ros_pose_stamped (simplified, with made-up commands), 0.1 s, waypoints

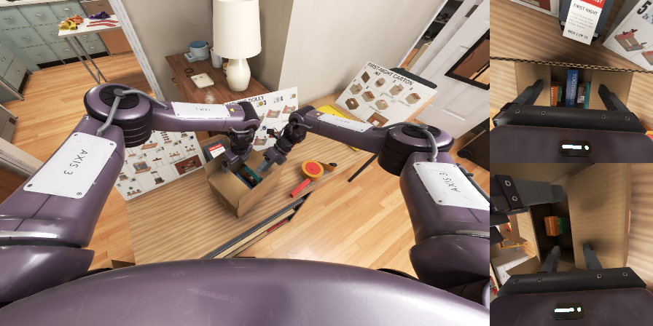R 524 -74 150, -26 54 -80, 55 -60 -59, 45. L 549 41 164, 15 15 -98, 68 -73 -1, 110. Base. Head 0 54. Camera 130 0 749, 58 0 -81, 0 -100 0
right_pose: {position: {x: 0.5239, y: -0.0740, z: 0.1504}, orientation: {x: -0.893, y: -0.319, z: 0.035, w: 0.316}}
right_gripper: {position: 0.0448}
left_pose: {position: {x: 0.5494, y: 0.0413, z: 0.1643}, orientation: {x: -0.926, y: -0.362, z: -0.095, w: 0.043}}
left_gripper: {position: 0.1100}
base: {forward: 0.0000, left: 0.0000, turn_left: 0.000}
head: {pan: 0.002, tilt: 0.944}

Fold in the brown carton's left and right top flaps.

right_pose: {position: {x: 0.5248, y: -0.0748, z: 0.1484}, orientation: {x: -0.893, y: -0.320, z: 0.034, w: 0.314}}
right_gripper: {position: 0.0450}
left_pose: {position: {x: 0.5549, y: 0.0347, z: 0.1401}, orientation: {x: -0.926, y: -0.362, z: -0.096, w: 0.040}}
base: {forward: -0.0002, left: 0.0004, turn_left: 0.000}
head: {pan: -0.001, tilt: 0.943}
